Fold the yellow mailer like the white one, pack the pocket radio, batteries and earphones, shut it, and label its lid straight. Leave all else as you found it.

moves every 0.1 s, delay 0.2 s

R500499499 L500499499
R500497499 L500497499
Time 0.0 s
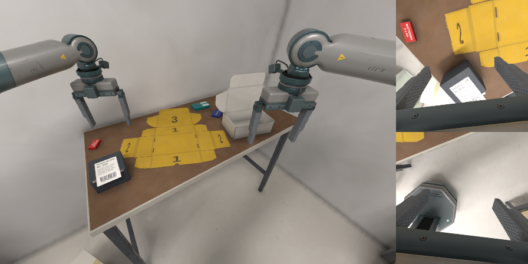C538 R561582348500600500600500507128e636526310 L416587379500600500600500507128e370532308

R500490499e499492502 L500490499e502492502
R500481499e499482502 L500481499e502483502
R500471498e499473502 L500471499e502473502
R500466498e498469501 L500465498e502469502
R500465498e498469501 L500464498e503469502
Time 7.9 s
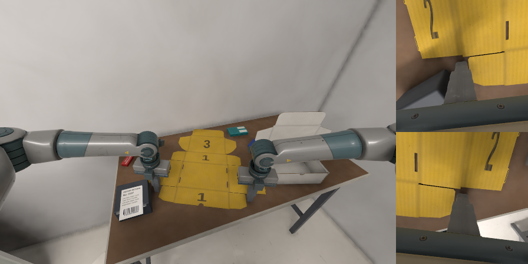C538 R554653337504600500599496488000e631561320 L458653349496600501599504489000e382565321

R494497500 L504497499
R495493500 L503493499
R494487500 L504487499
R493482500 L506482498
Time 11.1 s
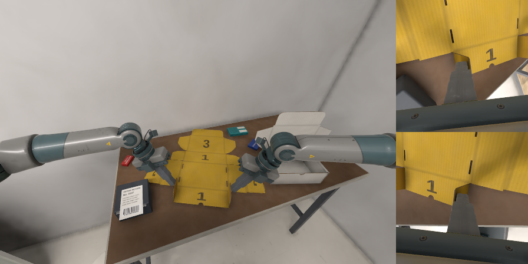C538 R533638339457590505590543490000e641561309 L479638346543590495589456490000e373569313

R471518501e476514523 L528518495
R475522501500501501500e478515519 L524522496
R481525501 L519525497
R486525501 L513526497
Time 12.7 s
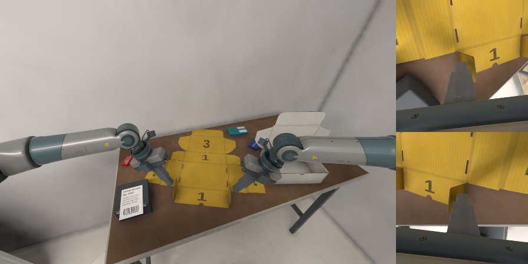C538 R543639340461592505591539489000e646561304 L470639349539592495591461489000e369569310

R555505521497500478500e495486508 L451506532503500522500
R561507519497500477500 L444507532503500523500
R565512515498500477500 L439512529503500523500
R565516510498500478500 L438515525502500521500
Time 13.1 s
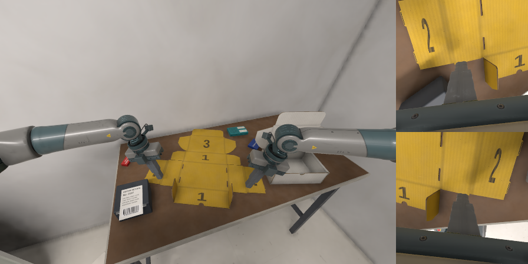C538 R558641346480598502597520489000e645556306 L457641358520598498597480489000e372562313

R557517505499500483500 L446517518502500517500
R544515501499500488500 L458516511502500512500
R526510499500500493500 L474511504
R512505499500500496500 L487505501501500504500
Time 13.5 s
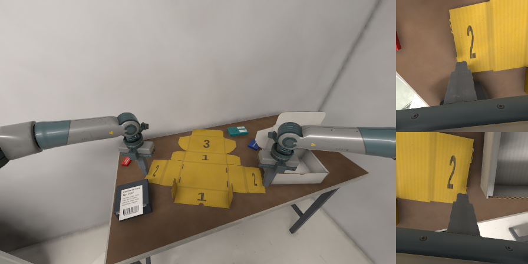C538 R577646349500600500599500488000e646556304 L439646365500600500599500488000e373560314

R503501499
hold
hold
hold
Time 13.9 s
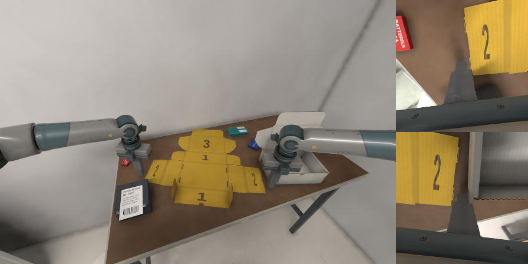C538 R580647349503600500599497488000e646557304 L436648366497600500599503488000e373561314

R499505500 L500505498
R498511501e494503507 L501512498
R498516501e493505508 L501517498
R497516502 L502517498
R495512501 L505511498
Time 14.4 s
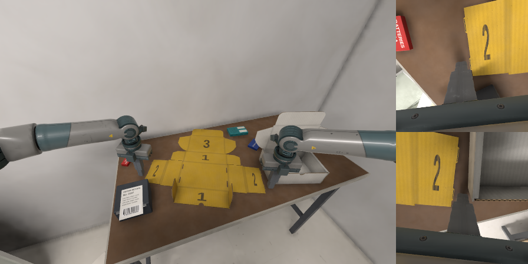C538 R580650349503600500599497488000e645558305 L436650366496600500599504488000e373562314

R491506499 L507505497
R489502492500501500500 L506502498500501500500
R487502483500503500500 L503502498500503499500
R486502470500506501500 L498502499500506499500
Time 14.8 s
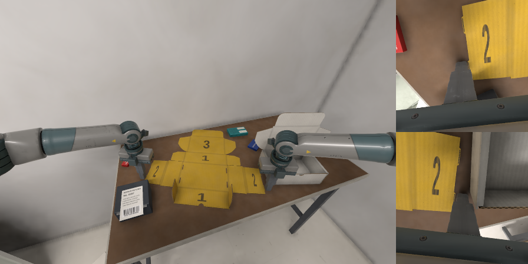C538 R579654350504600500599496488000e644559307 L437654366496600501599504488000e374564315

R482502458500508501500 L496502499500508499500
R481502456499507502500 L495502499500508499500
R482502462499506502500 L495502499500507499500
R486502474498504502500
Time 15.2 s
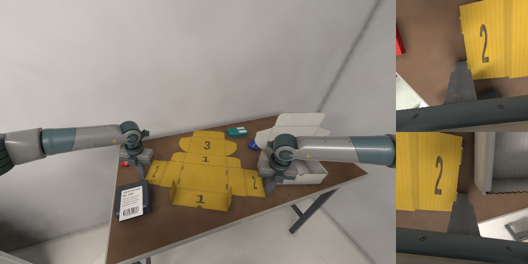C538 R575654342505600501598495481000e644560305 L436654366496600501598504483000e373564314

R489501485 L499501498500503500500
R492497492e497496504 L501497498
R492492495 L502491498
R492485498 L504485497
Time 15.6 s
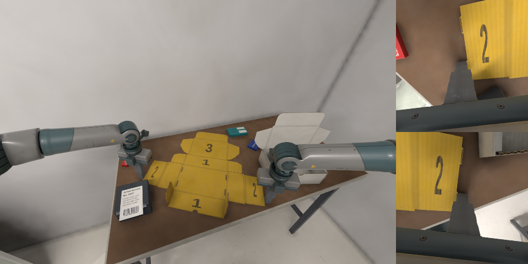C538 R573654334505600500597495477000e645561305 L435654366496600501597504478000e373564314

R492479500 L506479497
R490477501 L510477496
R488477501 L513477496
R486478502 L515478496
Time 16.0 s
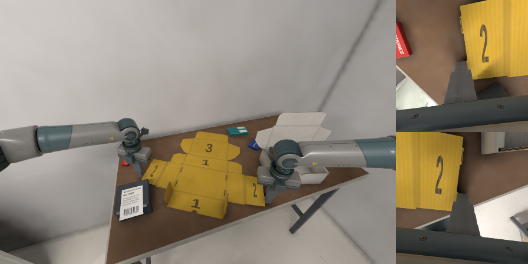C538 R572649334505600499597495477000e645557305 L435649366495600501597505478000e373561314

R486481502 L515481496
R492492501 L508493497
R500505499 L500507499
R509521497 L492522501
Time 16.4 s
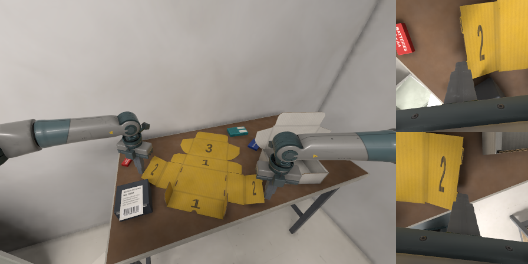C538 R569642335505600499597495477000e643555308 L438642365495600501597505478000e374558315

R513529496 L488531502
R511527497 L490529501
R506520498 L494520500
R500510499 L499510498e501502501
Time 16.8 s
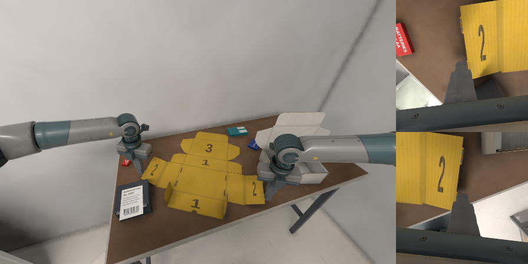C538 R572648334504600499597496477000e646559304 L435648366496600501597504477000e373562314

R495503499e495500507 L504502498e504501503
R493494500501500502500 L507494497500500498500e502497502
R493486501501500503500 L507486498499500496500
R491481501502500507500 L508482497498500493500
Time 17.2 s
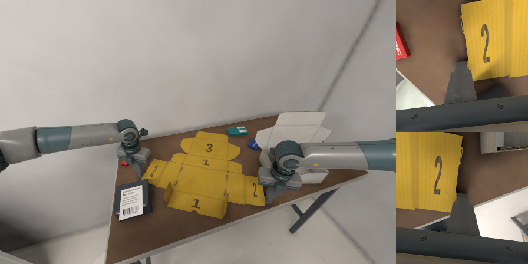C538 R572652334504600499597496477000e645559304 L435651366496600501597504477000e373562314

R489478501503500510500 L510479496498500490500
R486477502504500514500 L513478496497500487500
R483476503504500516500 L516477495497500484500
R480477504504500517500 L520477494496500483500
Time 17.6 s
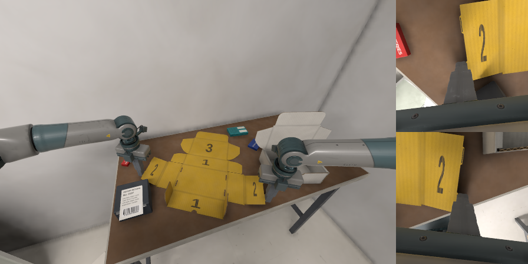C538 R570646334495600501597505477000e649557300 L437646365505600499597495478000e370561312

R477478505504500518500 L523479494496500482500
R474481506504500517500 L526482493496500482500
R472484506504500516500 L528484493497500483500
R472487505503500512500 L528487493498500488500
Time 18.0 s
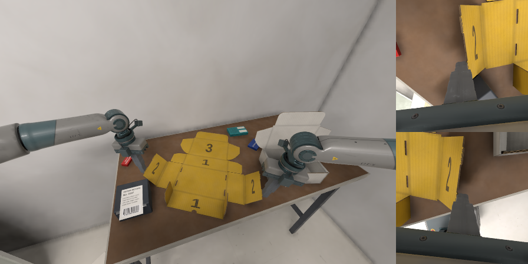C538 R565640336479598505595521478000e653557293 L442639364521598495595479478000e367562309

R474490505 L525491493
R481494503 L518494494
R489497501 L509497496
R508502497500500498500 L491502501500500502500
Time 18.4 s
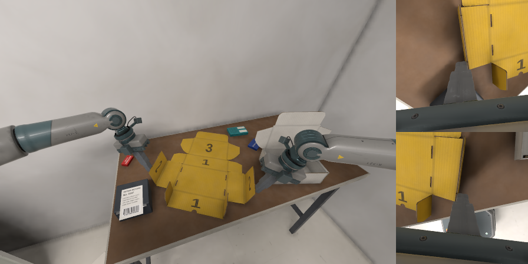C538 R556635338467594508592534479000e652557294 L452635362533594493592466479000e367563309

R525506493499500494500 L474507505501500506500e498497498
R536511490497500488500 L463512507503500512500e499491500
R538512490496500484500e498495503 L462512508504500516500e502488503
R532506492497500486500 L468505506503500514500e501489502
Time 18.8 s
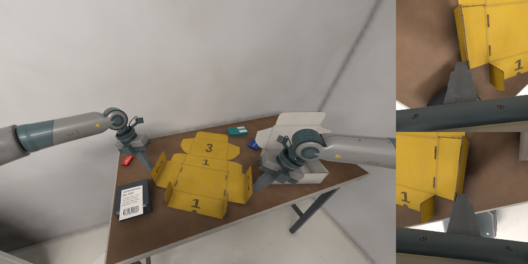C538 R559637337470595507593531478000e654557292 L448637363530595493593470479000e367562308

R524497497 L477496507
R512493508499500495500 L492493512501500504500
R503495521 L506495520
R495498540500500497500 L521498534501500502500
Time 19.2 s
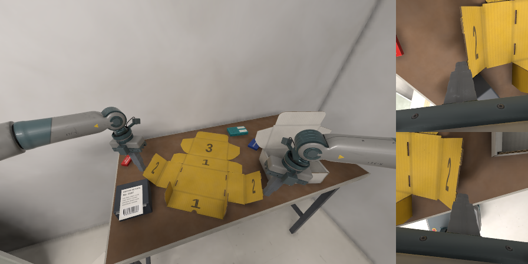C538 R570638335484599504596517478000e654555292 L438638366516599496596483478000e367558309

R492500554499500497500 L531500546501500503500
R490500563499500496500e467495546 L537501553501500504500
R488502565499500496500e461495549 L539502553501500505500
R484510559499500492500 L539510546502500508500
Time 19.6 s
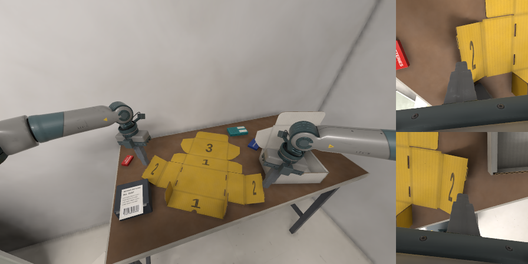C538 R568638350487599502597513477000e647554303 L446638379513599496597486478000e379559319

R481520550499500489500 L539520536504500511500
R480526536499500488500 L533526524504500512500
R483525523499500489500 L525526514504500511500
R488517511500500492500 L514517506503500507500
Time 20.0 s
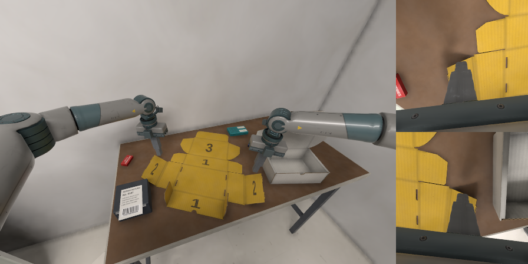C538 R564641366495600500597505477000e632554319 L457641391505600498597495477000e400560330

L506508501502500504500
hold
R499499499
hold
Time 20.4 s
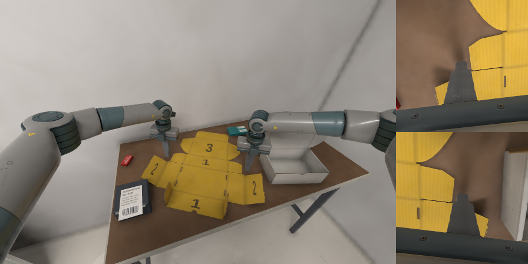C538 R560647371504600499597496477000e625555324 L462647393497600500597503478000e407562332

hold
hold
R499505500 L500506499
R498511500 L501512498
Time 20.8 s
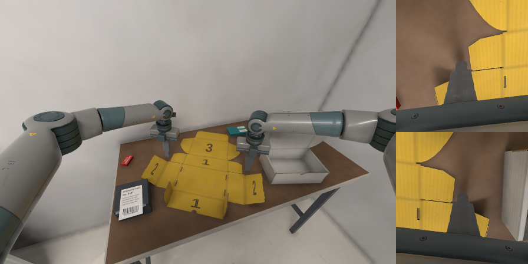C538 R560647371504600500597496477000e625555324 L462647394497600501597503478000e407562332

R497516500 L501517498
R497516500 L502516499
R494512501 L504511498
R492506501 L507505497
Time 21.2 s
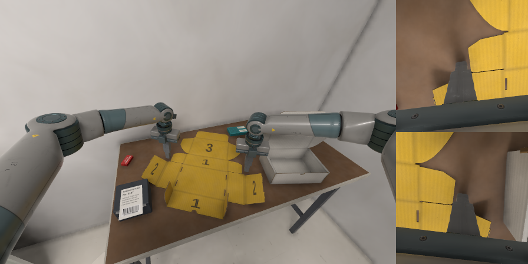C538 R560651371504600499597496478000e624558325 L463651394497600500597503478000e408564332

R491502501 L507502497
R492501501 L506501498
R494497501500500501500 L504497499
R495493500 L503493498
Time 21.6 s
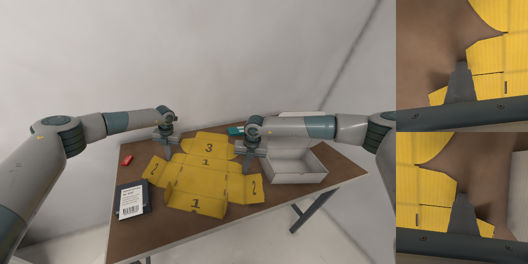C538 R559652372504600499597496478000e622559327 L464652394496600501597504478000e409565334

R495487500 L504487498
R494482500 L505482497
R491478500 L507479496
R489478500 L509479496
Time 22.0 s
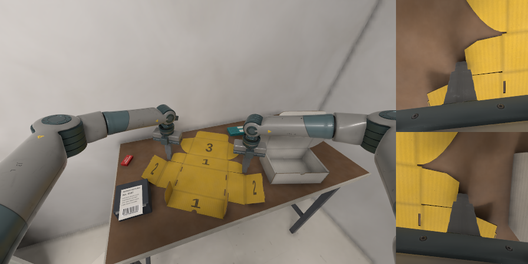C538 R558650372504600499597495477000e622557326 L465650393496600501597504478000e409563333

R488480501 L511480496
R488483501 L512483496
R493492501 L507492497
R500503499e498501501 L499504499
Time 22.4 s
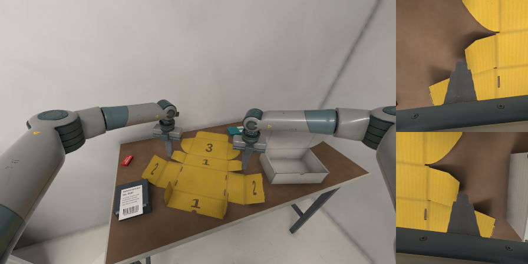C538 R556644372505600499597495477000e621554327 L466644393496600501597505478000e410560333

R508516497 L492517501
R511522496 L488523501
R510521497 L490521501
R506515498 L493515500
